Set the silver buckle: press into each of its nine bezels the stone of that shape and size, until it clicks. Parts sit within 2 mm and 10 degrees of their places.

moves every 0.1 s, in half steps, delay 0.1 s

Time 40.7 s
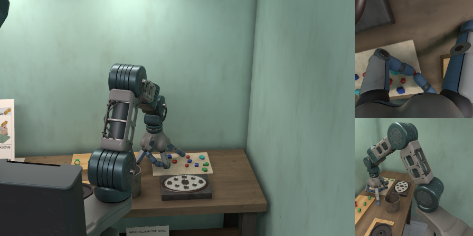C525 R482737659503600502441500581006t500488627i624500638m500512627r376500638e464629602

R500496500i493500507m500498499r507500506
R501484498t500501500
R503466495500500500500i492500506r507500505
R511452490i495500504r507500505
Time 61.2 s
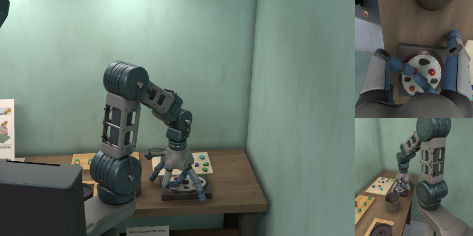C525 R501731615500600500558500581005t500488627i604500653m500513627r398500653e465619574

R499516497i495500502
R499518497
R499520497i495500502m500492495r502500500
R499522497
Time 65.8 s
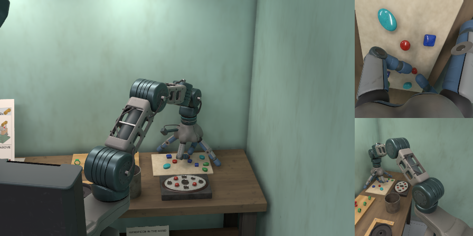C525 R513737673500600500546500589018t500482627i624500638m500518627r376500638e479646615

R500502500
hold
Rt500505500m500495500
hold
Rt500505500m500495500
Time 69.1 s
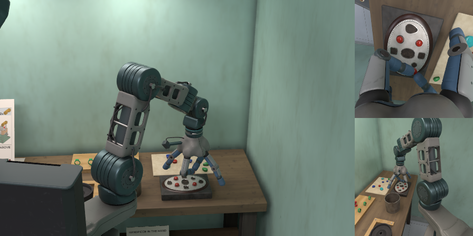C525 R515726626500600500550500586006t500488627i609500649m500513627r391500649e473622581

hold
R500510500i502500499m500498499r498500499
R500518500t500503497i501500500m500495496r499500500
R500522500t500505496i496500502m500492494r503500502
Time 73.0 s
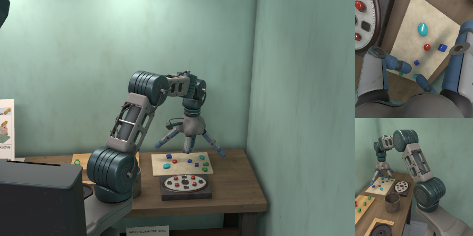C525 R514724664496600500522501598020t500480627i624500639m500520627r376500638e479637605

hold
R500498500501500498500
hold
hold
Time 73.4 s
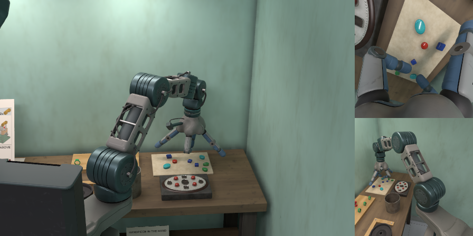C525 R514725665497600500521500598020t500480627i624500639m500520627r376500638e479638607

R500512500
R500526500
R502538501
R502542501
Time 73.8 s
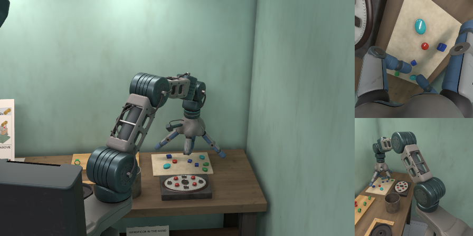C525 R514729665497600500521500598020t500480627i624500639m500520627r376500638e480640608

R502540501
R500534500
R500526500
R500518500
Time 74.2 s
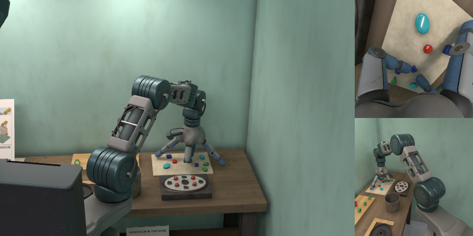C525 R514737665497600500521501598020t500480627i624500639m500520627r376500638e481642610

Rr499500499
Rr499500499
R498506499500500500500t500505500m500495500r501500501
hold
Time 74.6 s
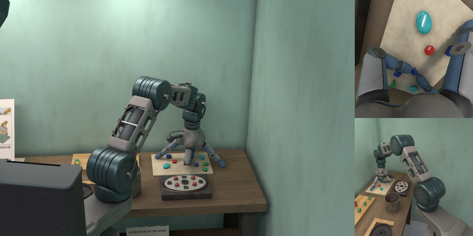C525 R514738666497600501521500598019t500481627i625500637m500519627r374500636e481642610

Rt500505500
Rt500505500m500495500
Rt500505500m500495500
Rt500500499m500500499
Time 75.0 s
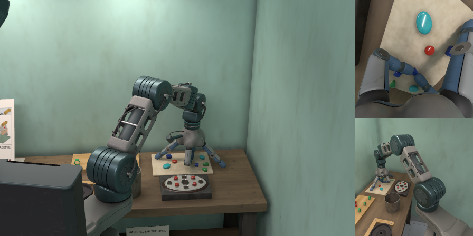C525 R514738666497600501521500598009t500487628i625500637m500514627r374500636e481642609

Rt500500498i497500503m500498497r504500503
Rt500501497i493500506r507500507
Rt500502499m500497498r506500506
hold
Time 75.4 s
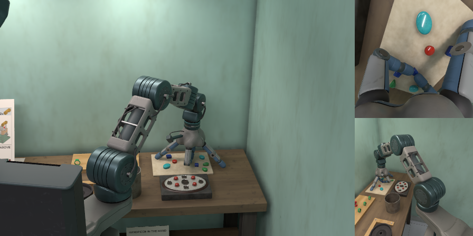C525 R514738666497600501521500598008t500487626i625500638m500514626r374500637e481642609

Rr507500506
Rr507500507
hold
R500506500
R498498499r507500507
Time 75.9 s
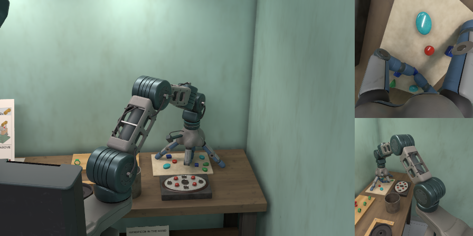C525 R514737666497600501521500598007t500487627i624500638m500513626r376500638e481642609

R498490496m500498499r508500506
R496476488i493500506r508500506
R493466477i493500505r506500505
R486460461500496500500i493500505r507500505
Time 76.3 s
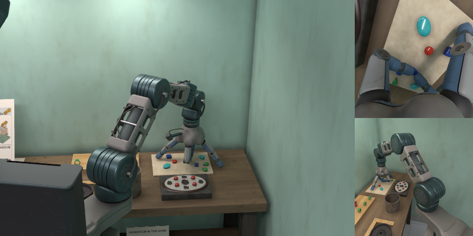C525 R513733663497600501521500598007t500487627i617500644m500513627r385500645e480639607

R482460446500492500500i493500505r507500505
R477462431500486500500r503500502e482448437
R475468419498478499500i496500503r502500501e479450428
R479478409499476497500
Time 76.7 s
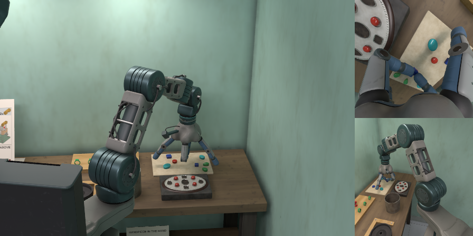C525 R509726651498600501513499599007t500487627i611500648m500513627r390500649e476631598

R483486410499476497500
R493496420498478499500
R502506436498482499500
R505514458498488499500
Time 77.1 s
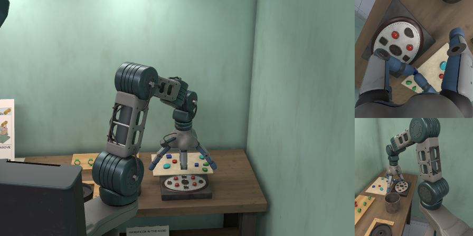C525 R507724632500600501495499600007t500487627i609500649m500513627r391500649e472622580

R506516475
R504512490
hold
R500500500
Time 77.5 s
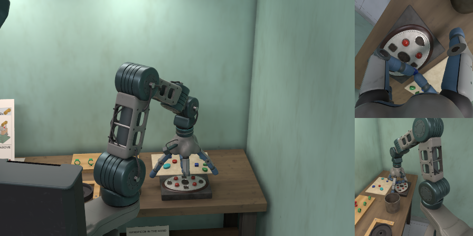C525 R507726629500600501492499600007t500487627i609500649m500513627r391500649e472622579

hold
Ri501500499r499500499
R502508501t500503498i499500500m500495496r500500501
R502516501t500505496i496500502m500492493r504500502
R502518501497500501500i494500504r507500504
R500518500r504500502
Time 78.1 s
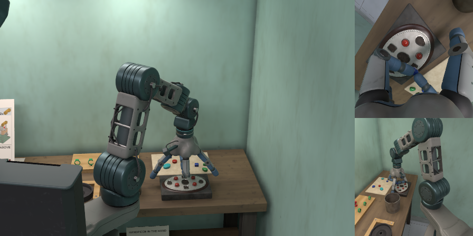C525 R508728629500600501492500600007t500487627i608500650m500513627r391500650e473622580

R500516500i494500503r506500503
R500512500i494500503r507500503
R499510497i494500503r507500503
R498510499
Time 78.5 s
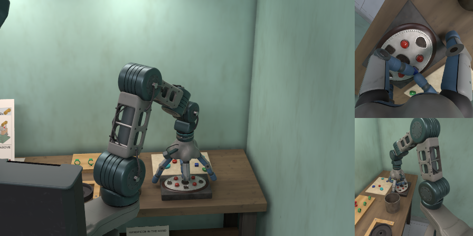C525 R508731629500600499492501600007t500487627i601500654m500513626r399500654e474623582

R498514499
R498516499
R499520497
R499522497
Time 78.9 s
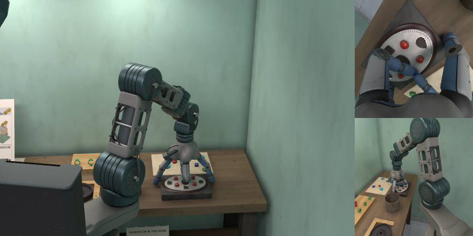C525 R508732629500600500492500600007t500487626i599500655m500513625r402500655e474623583

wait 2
Rt500504499m500494498r501500501
R498516499t500501499i499500500m500498499r500500501
Rt500499500i499500500m500501500r501500500
R498512499t500497500i499500500m500503500r500500499
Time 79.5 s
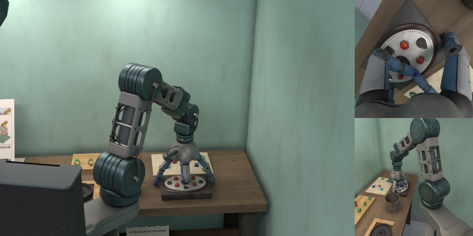C525 R508733629500600500492500600007t500487624i599500655m500514624r402500655e475623583

R498506499t500496501i500500501m500504501r499500499
R500498500i499500501r501500500
R500492500t500496502i502500499m500503502r498500499
R500488500i502500499m500500502r498500499
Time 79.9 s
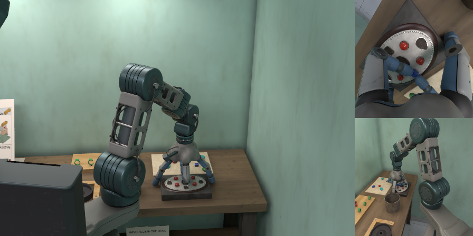C525 R508733629500600499492501600014t500484624i600500655m500517623r401500654e474623583

R500482500t500499501m500500501
R502478501t500498503i523500484m500502503r476500484
R502478504t500499503i521500485m500502503r477500485
R507478511t500499502i518500486
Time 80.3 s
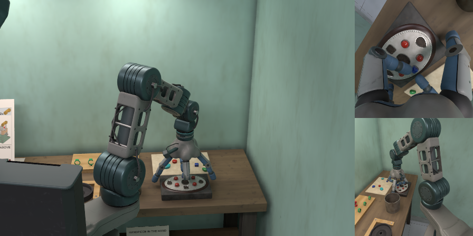C525 R508729629500600499492501600018t500481626i612500648m500518626r389500648e473622581

R517478525500496500500r492500494
R529478541500492500500
R540482558501488503500
R547486572501484503500
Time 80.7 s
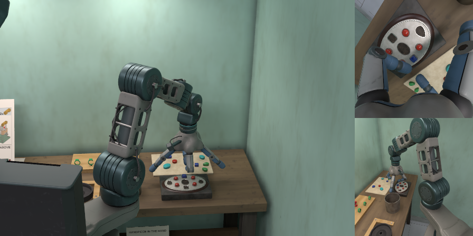C525 R511725634500600499490501599019t500481628i624500638m500519627r376500638e475624584

R555494579499480502500
R556500580499480502500
R550504571501482503500
R541508559502486501500
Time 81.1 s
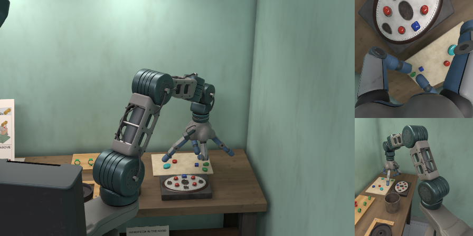C525 R522723650497600498476501597019t500481628i624500638m500519628r376500638e484633596

R529510541503492499500
R516510527503496499500
R509506512
hold
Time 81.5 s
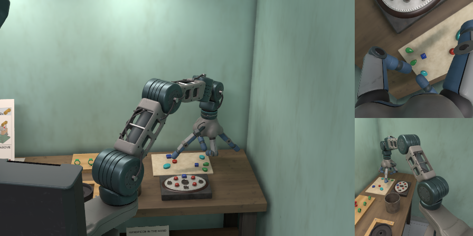C525 R529725659496600498469501595019t500481628i624500638m500519628r376500638e489643604

hold
hold
hold
R500512500500498500500
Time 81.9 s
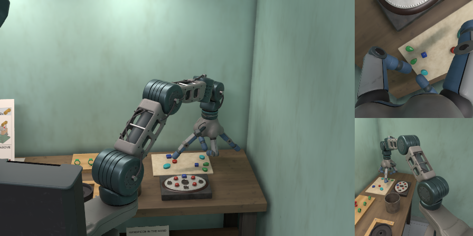C525 R529725660497600499469500595019t500481628i624500638m500519628r376500638e490643604

R500524500500496500500
R500536500500494500500
R498542499501492498500
R498540499501494498500
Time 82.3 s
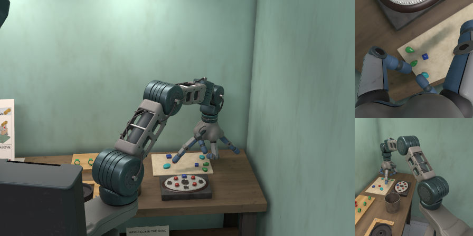C525 R529730660497600499467500594019t500481628i624500638m500519628r376500638e490645605

R500534500
R500524500
R500518500
Ri501500499r499500499
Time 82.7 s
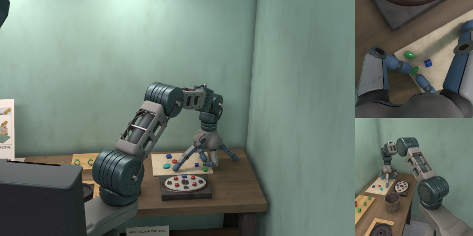C525 R529737660497600499464500593019t500481628i624500637m500519628r376500638e491647606

R500506500i501500499r499500499
Rt500505500i499500502m500495500r501500501
hold
Rt500505500m500495500
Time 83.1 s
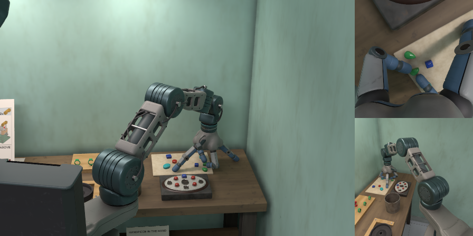C525 R529738660497600499464500593018t500482628i626500636m500519628r374500636e491647606

Rt500505500m500495500
Rt500501500m500499500
Rt500501499i497500502m500498498r503500503
Rt500501497i494500506m500497496r506500506
Rr507500507
